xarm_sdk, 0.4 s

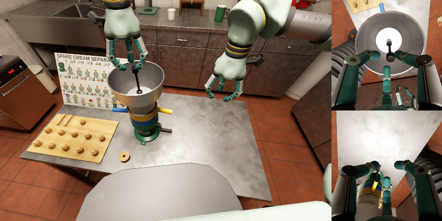R 442 -236 1070, 0 0 -100, -91 40 0, 38, tips 0 -27 146, 23 13 146, -23 13 146. L 505 60 1169, 0 0 -100, 100 2 0, 36, tips 0 27 146, 22 -12 146, -22 -12 146. Base. Head -6 50. Camera 104 -10 1411, 63 -6 -77, -10 -99 0
right.set_servo_cartesian([441.6, -236.1, 1069.7, 179.9, -0.3, -113.8])
right.set_gripper_position(226)
right.move_thumb(0.0, -27.1, 146.3)
right.move_index(23.4, 13.3, 146.4)
right.move_middle(-23.2, 13.4, 146.3)
left.set_servo_cartesian([505.2, 59.7, 1168.7, -180.0, -0.1, 91.0])
left.set_gripper_position(214)
left.move_thumb(0.0, 27.3, 145.9)
left.move_index(21.7, -12.2, 146.2)
left.move_middle(-22.4, -12.3, 146.1)
base.move(0.0, 0.0, 0.0)
head.move(-5.9, 50.0)

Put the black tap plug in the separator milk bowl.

right.set_servo_cartesian([441.1, -234.9, 1070.3, 180.0, -0.3, -113.8])
right.set_gripper_position(228)
right.move_index(22.8, 13.5, 146.3)
right.move_middle(-23.5, 13.7, 146.4)
left.set_servo_cartesian([458.3, 153.7, 1168.5, -180.1, -0.1, 90.1])
left.set_gripper_position(598)
left.move_thumb(0.0, 58.2, 146.2)
left.move_index(49.5, -28.3, 146.8)
left.move_middle(-49.9, -28.9, 146.7)
